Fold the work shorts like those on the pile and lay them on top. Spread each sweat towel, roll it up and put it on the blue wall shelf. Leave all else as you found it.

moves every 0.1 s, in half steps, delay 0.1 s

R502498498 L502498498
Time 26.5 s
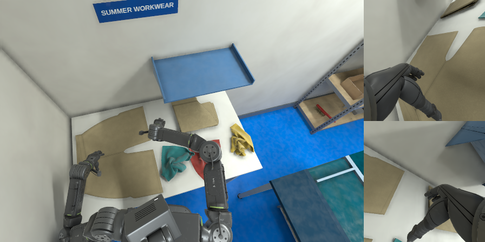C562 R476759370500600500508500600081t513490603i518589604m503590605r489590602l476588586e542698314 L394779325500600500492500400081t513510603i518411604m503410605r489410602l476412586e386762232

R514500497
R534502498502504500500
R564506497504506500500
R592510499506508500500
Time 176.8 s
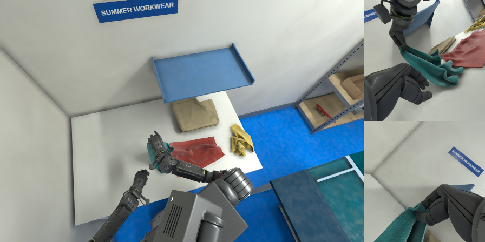C562 R469746348471579554463439569003t514526605i519541605m504542605r489538602l476575592e562751294 L468778305515593534479537409012t512473605i517448605m503448606r490447602l477445592e417730209

L600514529497516508500e535536572
L600514529497516508500e541536571
L602514529497516508500e547534573
L598518529497514508500e551532572
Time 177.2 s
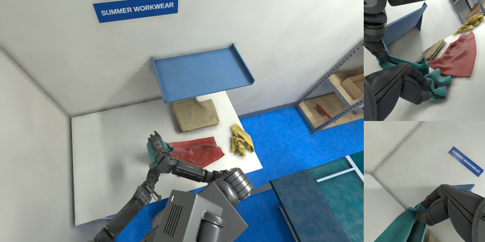C562 R469746348471579554463439569003t514526605i519541605m504542605r489538602l476575592e562751294 L485781310514594531469534411012t512473605i517448605m503448606r490447602l477445592e424736221

L596520531495512508500
L589528540494510506500
L578534553494508504500
L567540563494506502500
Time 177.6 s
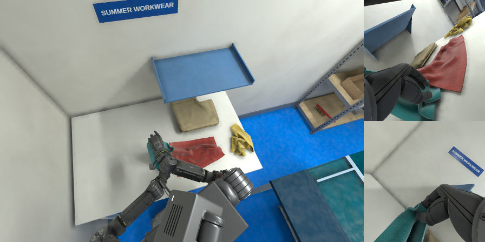C562 R469746348470579554463439569003t514526605i519541605m504542605r489538602l476575592e562751294 L500785316512596527462530413012t512473605i517448605m503448606r490447602l477445592e434740233

L555540570494504502500
L543536563496504502500
L532532550
L520532533
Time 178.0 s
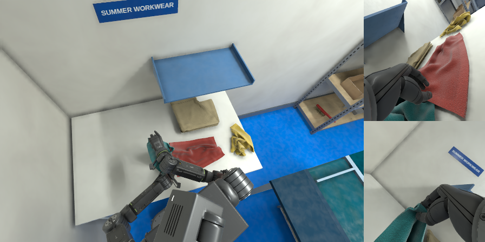C562 R470746348470579554463439569003t514526605i519541605m504542605r489538602l476575592e562751294 L509792327511597524459526413012t512473605i517448605m503448606r490447602l477445592e443741245

L512532521
L507532510500500500500
L502530504
L502524500
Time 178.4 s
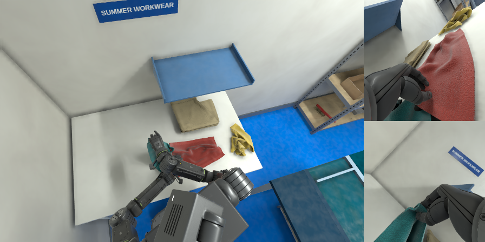C562 R470746348470579554463439569003t514526605i519541605m504542605r489538602l476575592e562751294 L511798331511597523458526413012t512473605i517448605m503448606r490447602l477445592e447742247

L500518498
hold
Lt501502500
L500508498
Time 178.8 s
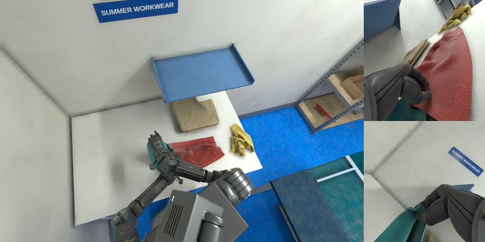C562 R470746348470579554463438569003t514526605i519541605m504542605r489538602l476575592e562751294 L511800331511597524458526413010t512471604i517448605m503448606r490447602l477445592e448742247

Lt501504501
Lt501505502
Lt501506502
R500496500t500517495i497489495m500495498 Lt502506502
R498492500502500500500t501520493i497487494m500494497l500499500 Lt502507502
R494488502 Lt502508502
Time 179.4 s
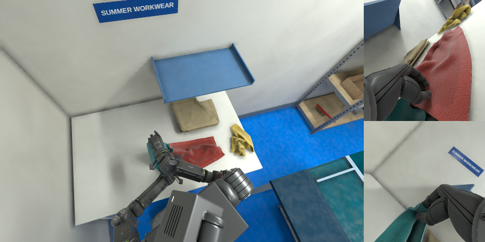C562 R469746348470579554463438569002t513527604i516542605m504542605r489538602l477575592e561751294 L511800331511597523458526413010t512471604i517448605m503448606r490447602l477445592e448742247

R492482503504498502500
R488480505l500499500 Lt502509502
R488476505504498504500
R486476505e487496517 Lt502510502
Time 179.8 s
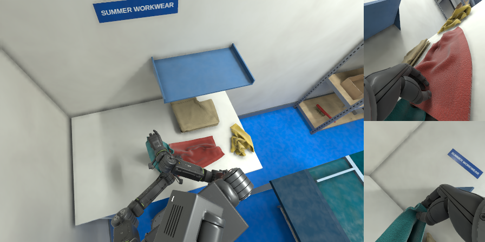C562 R468743349469577555462437568002t514527604i518542605m504542605r489538602l477573592e559751295 L511800331511597524458526413010t512471604i517448605m503448606r490448602l477445592e448742247

R486476505504498502500l500499500
R486476505504498502500 Lt503510502
R486476505504498502500 Lt503511502l500500499
R486476505504498502500l500499500 Lr500499500
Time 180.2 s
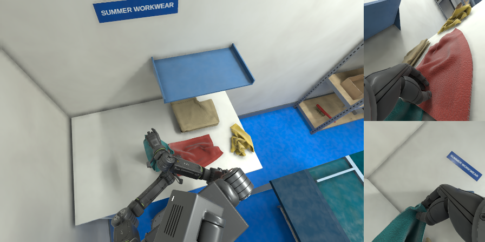C562 R465739350468576557463435566002t513527605i518542605m504541605r489538602l477572592e557751298 L511800331511597524458526413011t512472604i517448605m503448606r490448602l477446592e448742247

R486474505504496502500t501520492
R488476503 Lt503511502
R490478503502498502500 Lt503512502r500498501
hold
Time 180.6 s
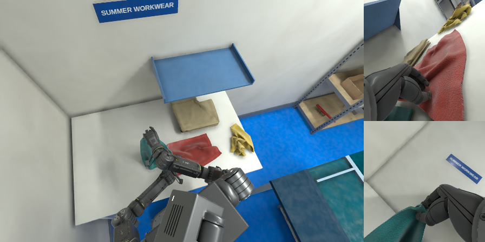C562 R463736351467575557462434564002t513525605i518541605m504539604r489538602l477571592e555750299 L511800331511596524458526413012t512472604i517448605m503448606r490447602l477446591e448742247

R496490500502500502500 Ll499499501
hold
Lt504512503
Lr500501500
hold
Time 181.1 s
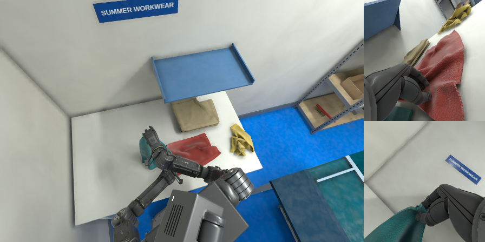C562 R463735351466574558463433564002t513525605i518540605m504539604r489538602l477571592e555750299 L511799331511597524458526413012t511473604i517448605m503448606r490447602l477445592e448742247

Lt505512502
Lt506512502
Rt502526490i498486493m500496498l500499500 Lt506512501
Rt503531487i497483491m500495497 L500512496494500502500
Rt503531486 L500514496490500505500t506512501
Rt503532486m501495497l500499500 L500512498486500507500t506512502
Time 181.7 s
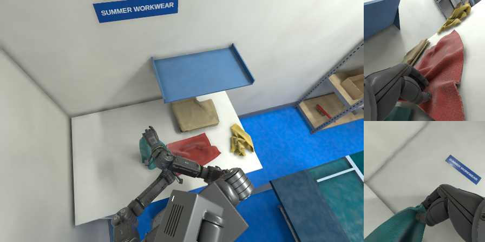C562 R463735351466574558463433564001t513525605i518540605m502538604r489538602l477570592e555750299 L511800331510597522458524413012t512473604i517448605m503448606r490447602l477445592e448742248

Rm502494497 L500512498484500507500t507513502l500501500e500484528
R498494500 L500514498484500507500e500484530
R494490500l500499500 L500514496486500505500e502486526
R492488503 L500514494488498505500
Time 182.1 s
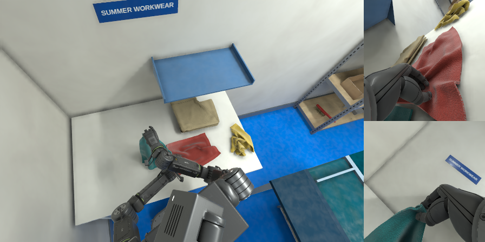C562 R462735351466574558463433564001t513525605i518540605m505538604r489538602l477569592e554750299 L511800331506599514457515411012t512473604i517448605m503448606r490448602l477446592e448739253

R492488503
R492488501t503533485l500499500 Ll500499500
R492486501 Lt507513503r500499499
R492486501
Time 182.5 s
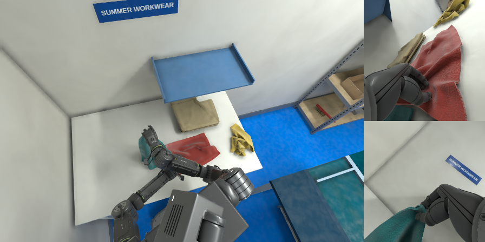C562 R461734352466574558463433564001t513525605i518540605m505538604r489538602l476568592e553750300 L511800331504599511457512410013t512474604i517448605m503448606r490448602l477446592e448738254

R492484501l500499500 Lt503502501i500502500m500502500r500504500l500504500
Lt503493498i500505499m500504499r500508501l500508500
Lt504492498i500506499
R498492500l501499500 Lt506497500i500503499
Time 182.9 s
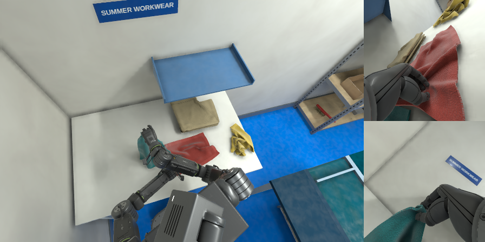C562 R461733352466574558463433564001t513524605i518539605m505537604r489538602l476567592e552749300 L511800331504599511457512410007t507470603i517450605m503450605r490453602l477452592e448738254

L504510494500500498500t506500500l500502500
Lt506500501r500502500
Rl500499500 Lt506501501i500501500
Lm500501500l500501500
Lt507501501
Rl500499500
R502498498 L502512494
R508506495500500500500
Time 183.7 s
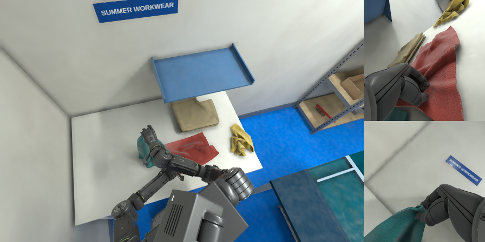C562 R461733352466574558463433564001t513524605i518539605m505537604r489538602l477565592e552749300 L511800331504599511457512410008t506471603i517450605m503451605r489456602l477454592e448738254

R515512491498500498500l500499500 L502508494
R517516491 L502502496498502500500
R519520491498502498500 L500492500494506500500
R519524491498502498500l500499500 L498482504492508503500t506501501
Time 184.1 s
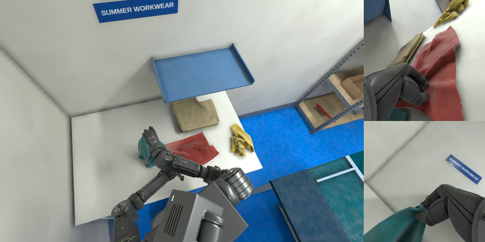C562 R463736351467575557462434565001t513525605i518539605m505539604r489538602l477564592e555750299 L511800331504599510456511411009t509472603i517451605m503451605r489456603l477454592e448737255

R517520491 L498480504492508503500
Rm499493496 L498484502
Rl500499500
Lt500501500i500497500m500496500r500492500l499495500
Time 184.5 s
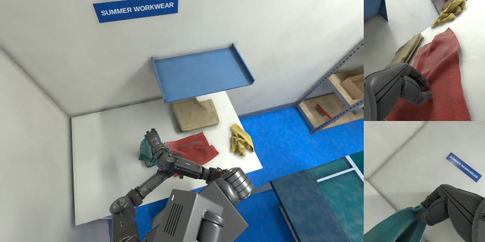C562 R465738350467576557462435566001t513526605i518539605m505539604r489538602l477563592e557751297 L510798332503600507453507412009t513473604i517451605m503452605r490456602l477454592e446735258

R502500496 Lr500491500l499492500
Rl500499500 Lr500493500
Ll500496500
Rl500499500
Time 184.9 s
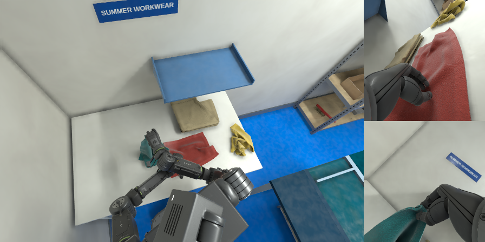C562 R465738350467576557462435566001t513526605i518539605m505539604r489538602l477562592e557751297 L510797332503600507453507412013t512474604i517448605m503448605r490448602l477446592e446734258

Rl500499500
R500500496l500499500 L500498496
Rl500499500
Rl500498500
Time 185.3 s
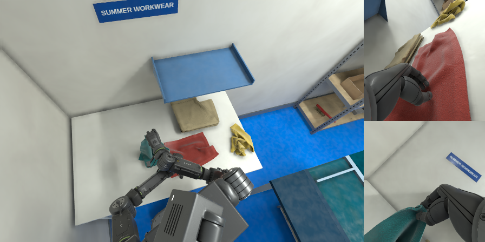C562 R465739350468576557462435566001t513526605i518539605m505539604r489538602l477561592e557751297 L510797332503600507453507412013t513474604i517448605m503448605r489448602l477446592e446735258

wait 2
Rl500498500
hold
R504502496498500500500 L498498500498502502500t500506500i500493500m500494500r500493500l500493500
R510510493l501498500 L496496502496506502500t500512500i500487500m500488500r500490500l499488500
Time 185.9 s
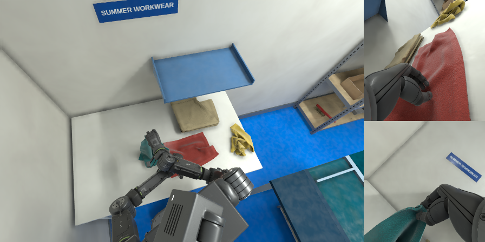C562 R465739350467576557462435566001t513526605i518539605m505539604r489538602l476558592e557751297 L510797332503600506453507412016t512475604i517447605m503446605r489446602l477444592e446734258

R514514493 L496494504492510505500t500516500i500483500m500484500r500485500l500485500
Rl500498500 L496496504492512505500t500518500i500483500m500482500r500484500l500486499
L496498504492512505500i500488500r500487500l501490499
Rl500498500 L498502502494510504500
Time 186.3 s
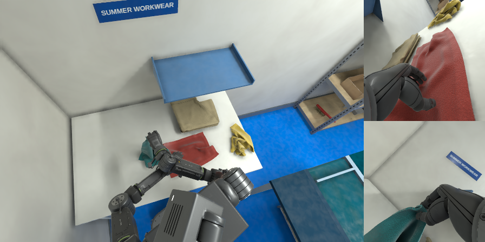C562 R467741349468576556462435566001t513526605i518539605m505539604r489538602l477556592e559751296 L509797333501600502447502415055t512494604i517427605m503426605r489427603l477426592e445731262

R500498496500500498500 L498506502t500503500m500498500
Rl500498500 L498512500l500498500
R500498496 L500516498498502500500
Rl500498500 L500516498
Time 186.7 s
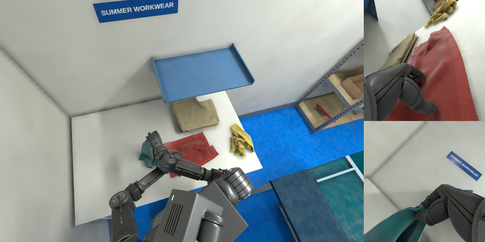C562 R467741349468577556462436566001t513526605i518539605m505539604r489538602l477554592e559751296 L509799333500600500445500417060t512497604i517424605m503424605r489425603l477424591e446730263

L500514498
Rl500498500 L502510498
Rl500498499 L502508498
hold
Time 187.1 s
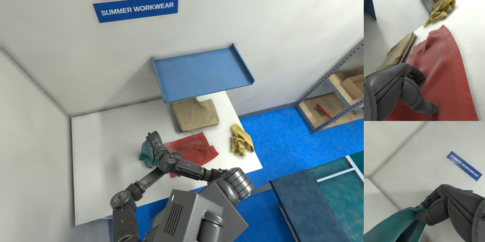C562 R467741349468577556462436566001t513526605i518539605m505539604r489538602l476552592e559751296 L509800333500600500444500417061t512498604i517425605m503425605r489425603l477424591e447730264

Rl501498500 L500506496
Rl501499500 Lt501499501i501500500
Lt501498501
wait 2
Lt501498500i500503500m500503500r500502500l500503500
Lt501496500i500505500m500505500r500504500l500505500
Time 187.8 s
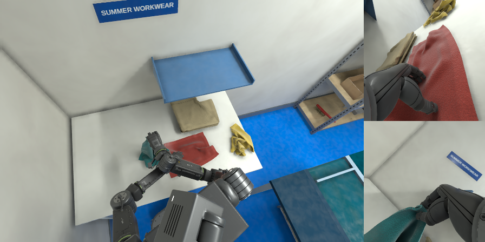C562 R467741349468577556462436566001t513526605i518539605m505539604r489537602l477551591e559751296 L509800333500600500444500417060t512497605i518425605m503425605r489425603l478426592e447731264

Li500506500l499504500
Li500506500m500505500r500504500l499500499
Lt500495500i500506500m500505500r500504500l499498498
Li500505500r500505500
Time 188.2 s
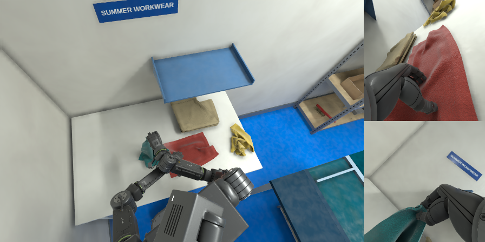C562 R467741349468577556462436566001t513526605i518539605m505539604r489537602l477551591e559751296 L509800333500600500444500417053t512496605i518430605m503431605r489430603l478431593e447731264

Li500505500m500505501r500505500l499494498
Lt501495500i500505500r500505500
Lt501495500i500505500m500504500r500506500
Lt501494500i500505500m500505500r500506499
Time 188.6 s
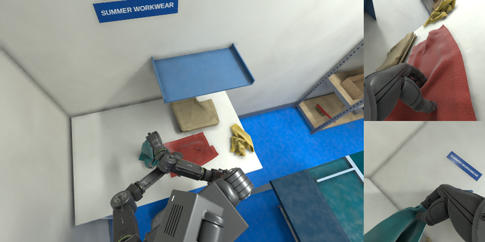C562 R467741349468577556462436566001t513526605i518539605m505539604r489537602l477551591e559751296 L509800333500600500444500417046t512493604i518435605m503435605r489437603l477425591e447731264

Li500505500m500505500r500506499
Lt500494500i500505500m500504500r500506500
Lt500494500i500505500m500504500
Li500505500m500504500r500505500
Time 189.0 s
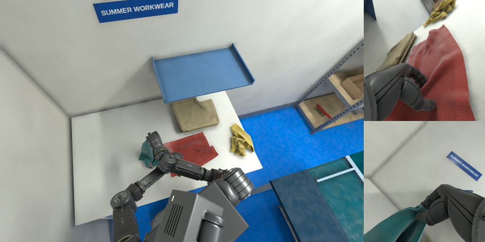C562 R467741349468577556462436566001t513526605i518539605m505539604r489537602l477551591e559751296 L509800333500600500444500417037t512490604i518439605m503441605r489444602l477425591e447730264

Lt501494500i500505500m500504500r500505500
Li500505500m500504501r500505500
Lt501494500i500505500m500504501r500505500
Li500505500m500504500r500505500
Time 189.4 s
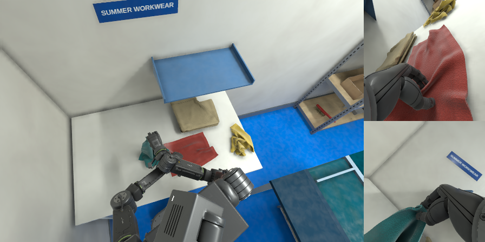C562 R467741349468577556462436566001t513526605i518539605m505539604r489537602l477551591e559751296 L509800333500600500444500417029t512486604i518444605m503446605r489450602l476425591e447730264

Lt500494500i500505500m500505500r500505500
Li500506500m500505500r500505500
Lt500494500i500506500m500504500r500506500
Lt500494500i500506500m500505500r500506500
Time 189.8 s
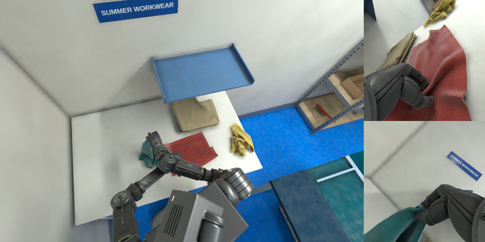C562 R467741349468577556462436566001t513526605i518539605m505539604r489537602l477551591e559751296 L509800333500600500444500417019t512482605i518451606m503452605r489456603l477425591e447730264

Lt501494500i500506500r500506500
Lt501494500i500507500m500504501
Lt501493500i500507499m500505501
Lt501493500i500507498m500505500
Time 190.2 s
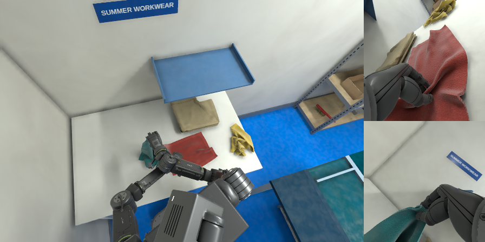C562 R467741349468577556462436566001t513526605i518539605m505539604r489537602l477551591e559751296 L509800333500600500444500417009t512479605i518457606m503457606r489462603l477425591e447730264

Lt501496500i500504499
Lt502482495i499510496m500504498l500502501
Lt504469488i497516492m501507496l500503501
Lt506461481i496520489m501510495
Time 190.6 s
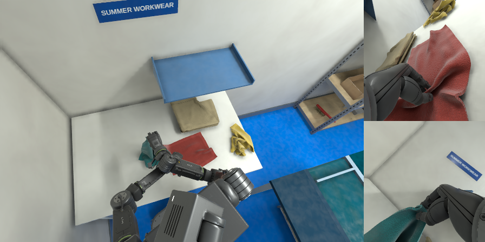C562 R467741349468577556462436566001t513526605i518539605m505539604r489537602l477551591e559751296 L509800333500600500444500417003t511476605i519461605m503460605r489462603l476426592e447730264

hold
Lm500510494
Lm500510494
Lt506463481
Lm500511494
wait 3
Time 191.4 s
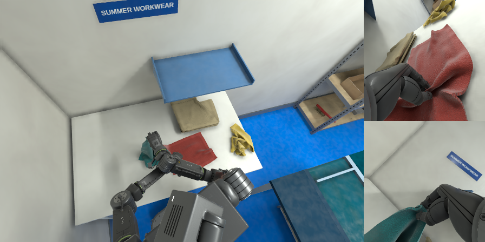C562 R467741349468577556462436566001t513526605i518539605m505539604r489537602l477551591e559751296 L509800333500600500444500417002t511474605i518460605m503460605r489461603l477428592e447730264

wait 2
R496492502t504537481i496480489m500491495
R490486505500500502500t505539479i496480488m500490495
R484480505502500502500
R484478505e481496517
R484478505502498502500m502490494
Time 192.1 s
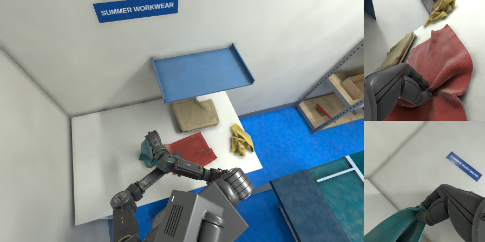C562 R465738350468576556462435566000t513526605i518540605m503539605r489537602l477551591e557751297 L509800333500600500444500417002t511474605i518460605m503460605r489461603l477428592e447730264

R484476507502498502500
R484476507
R482476507502498502500i496479488
R482476505
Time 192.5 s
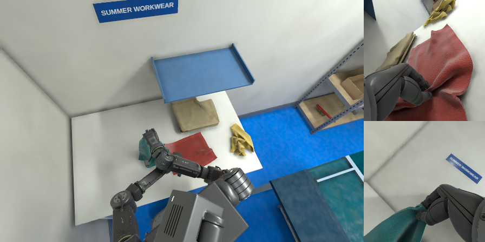C562 R462735351467575557462434565000t513526605i518540605m503539605r489537602l477551591e553750300 L509800333500600500444500417002t511474605i518460605m503460605r489461603l477428592e447730264

R484478505502500502500
R490484503
R494490502502500500500
R498494500
